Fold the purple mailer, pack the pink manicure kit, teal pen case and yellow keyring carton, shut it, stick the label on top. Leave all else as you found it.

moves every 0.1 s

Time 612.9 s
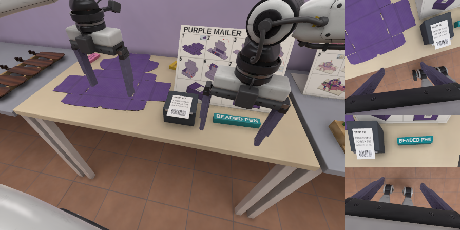C545 R541585317500600500593500464128e595505266 L456577354500600500593500464128e399521307

hold
R500498500 L500498500
R500492500e500492500 L500492500e500492500
R500484500e500483500 L500484500e500483500
R500477500e500478500 L500477500e500478500
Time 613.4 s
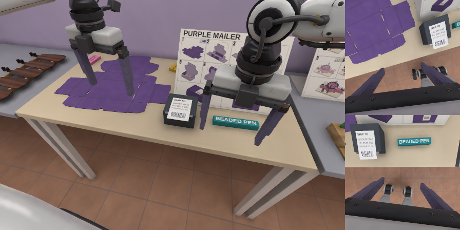C545 R541585317500600500593500464128e595506266 L456577354500600500593500464128e399522307

R500474500e500477499 L500474500e501477500
R500476500e500478499 L500476500e501479500
R500479500e500480500 L500478500e500480500
R500481500e500480500 L500481500e500480500
R500481500e500480500 L500481500e500480500
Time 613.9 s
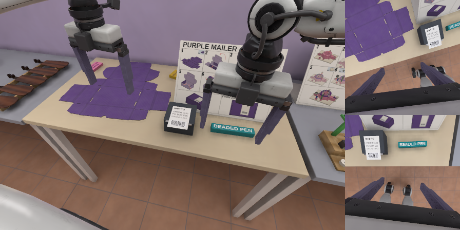C545 R541584317500600500593500464128e594505266 L456576354500600500593500464128e399521307

R500480500e500480500 L500480500e500480500
R500480500e500480500 L500480500e500480500
R500483500e500482501 L500483500e500481500
R500490500e500486501 L500490500e499485500
hold
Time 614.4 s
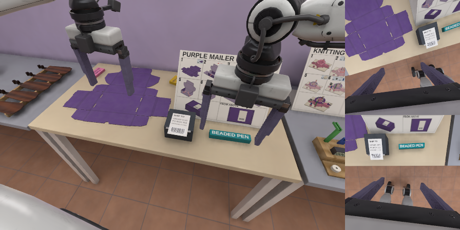C545 R541585317500600500593500464128e594505266 L456577354500600500593500464128e399521307

L500500500
hold
hold
hold
R500499500 B500500501
B500500506
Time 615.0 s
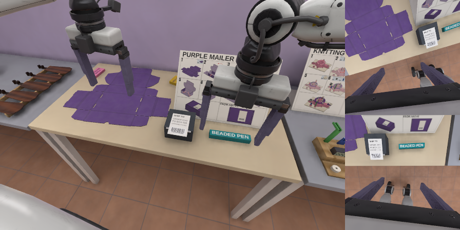C545 R541585317500600500593500464128e594504266 L456577354500600500593500464128e399521307

B500500514
B500500523
R499500500 L499500500 B500500531
L499500500 B500500539
L499500500 B500500546
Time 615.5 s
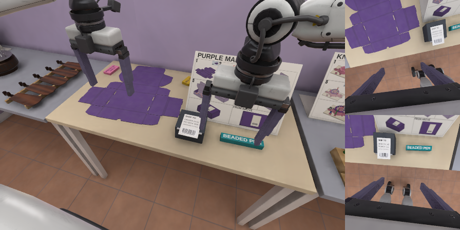C545 R541585317500600500593500464128e594504266 L456577354500600500593500464128e399521307

R499500500 B500500552
L499500500 B500500559
B500500565
L499500499 B500500570
B500500573
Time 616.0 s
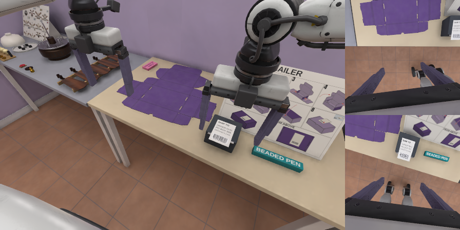C545 R541585317500600500593500464128e594504266 L456577354500600500593500464128e399521307

B500500577
B500500580
B500500582
R499499500 B500500582
B500500582
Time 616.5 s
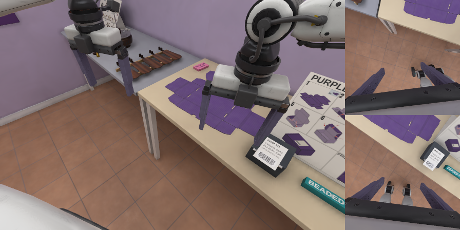C545 R541585317500600500593500464128e592504269 L456577354500600500593500464128e396521303

B500500581
B500500580
B500500577
B500500574
B500500570
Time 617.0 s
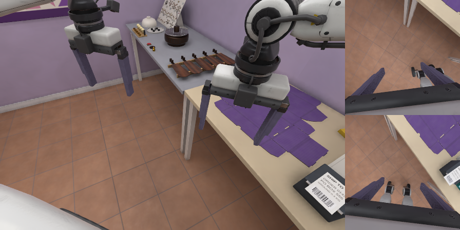C545 R540585317500600500593500464128e594504266 L456577354500600500593500464128e399521306

B500500565
R501500500 B500500559
B500500552
B500500545
L501500500 B500500538
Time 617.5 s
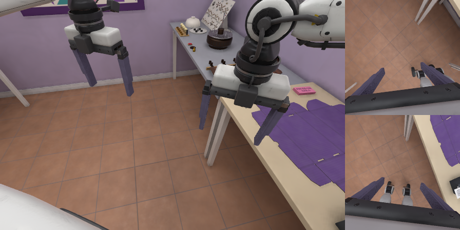C545 R541585317500600500593500464128e593504267 L456577354500600500593500464128e397521305

B500500531
B500500523
R501500500 L501500501 B500500515
hold
B505500501
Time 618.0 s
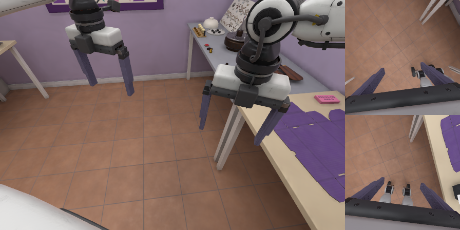C545 R541585317500600500593500464128e594504266 L456577354500600500593500464128e399521307

B516500499
R501501501 L501500501 B529500500
B540500500
B549500500
B557500499
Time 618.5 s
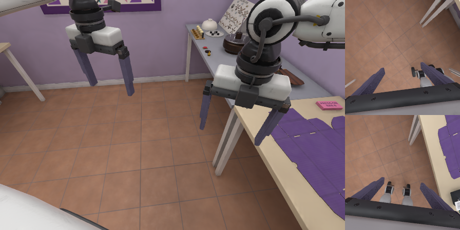C545 R541585317500600500593500464128e595504266 L456577354500600500593500464128e399521307

B562500499
B564500499
B564500500
B562500500
B557500499
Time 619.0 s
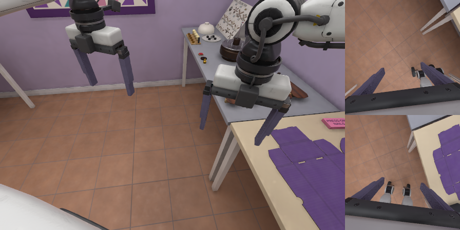C545 R541585317500600500593500464128e596504269 L456577354500600500593500464128e400521310

B550500499
B541500500
B530500500
B518500500
B507500499
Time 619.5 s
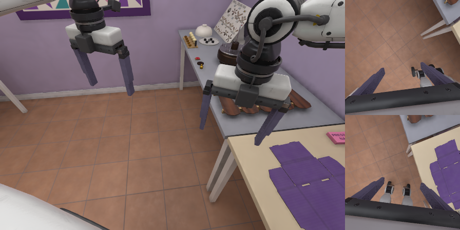C546 R541585317500600500593500464128e594504265 L456577354500600500593500464128e399520306

B503500494
B504500484
B508500473
L502501502 B512499463
R501500500 B516499453
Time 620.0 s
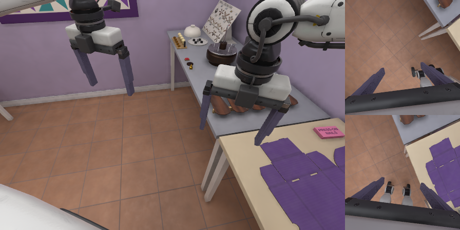C545 R541585317500600500593500464128e595504266 L457577354500600500593500464128e399521307

B518499445
R501500500 L501500500 B520499438
B522499432
L501500500 B524499426
R501501500 B524498423
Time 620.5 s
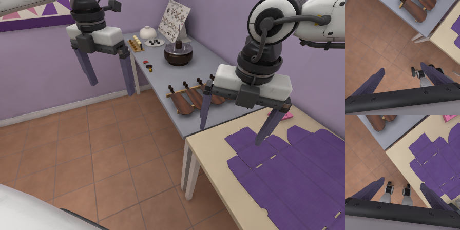C545 R541585317500600500593500464128e595504266 L457577354500600500593500464128e400520307

B525498421
B525498421
B525498422
L500500500 B524498425
B522499429
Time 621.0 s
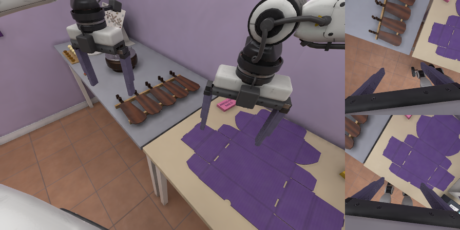C545 R541585317500600500593500464128e595504265 L457577354500600500593500464128e400520307

B520499434
B518499440
B516499448
B514499458
R499499500 L499500499 B511500467
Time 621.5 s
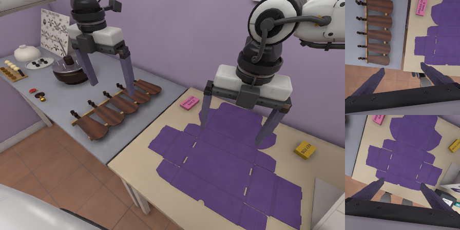C545 R541585317500600500593500464128e595504265 L457577354500600500593500464128e399520307

B507500477
L498500500 B504500488
R498500499 L498499499
R499500500
hold
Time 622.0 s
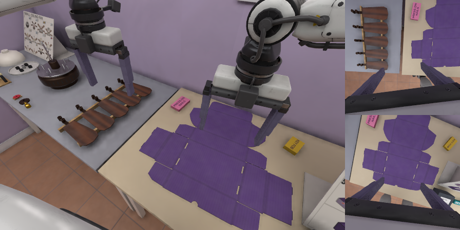C545 R541585317500600500593500464128e595504266 L456577354500600500593500464128e399521307

hold
hold
hold
L501501501
L504502502501500499500
L508504504503500498500
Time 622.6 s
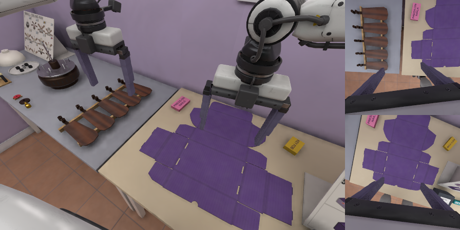C545 R541585317500600500593500464128e595504266 L457577354501600501593500464128e399521307

L511505506504501497500
L513506507504501496500
L517507508505501495500
L520508509507501493500e498502499
L523509510507501492500e498502499
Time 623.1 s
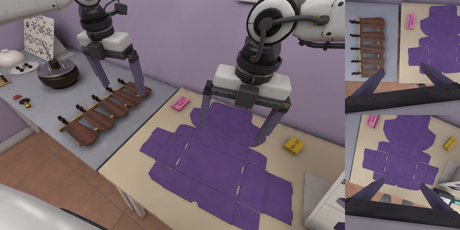C545 R541585317500600500593500464128e594504266 L465581358509599510593495463128e399522307

L526508511508502491500e499503500
L528509512509502491500e499503500
L530508512509502490500e499503500
L532506513510503488500e498506500
L533504513511504487500e498507500
